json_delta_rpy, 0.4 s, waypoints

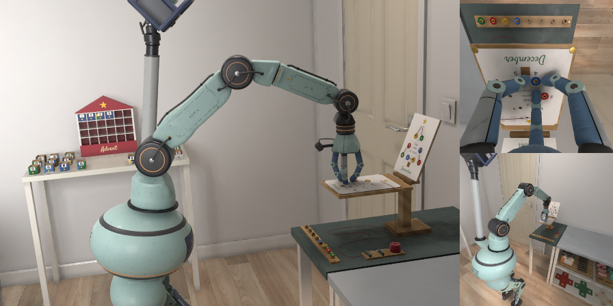R 583 -17 998, 0 0 -100, 35 94 0, 22, tips 0 -20 147, 16 9 147, -16 9 147. Base. Camera 228 -1695 1517, -1 97 -24, 100 -1 -7

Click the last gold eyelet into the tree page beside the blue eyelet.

{"arm": {"position": {"x": -3.5, "y": -2.1, "z": 12.4}, "grip": 0.20, "thumb": {"thumb_x": 0.0, "thumb_y": -2.2, "thumb_z": 0.0}, "index": {"index_x": 3.4, "index_y": 2.2, "index_z": 0.1}, "middle": {"middle_x": -2.4, "middle_y": 1.2, "middle_z": 0.1}}, "base": {"forward": 0.1, "left": 0.2, "turn_left": 0.0}}
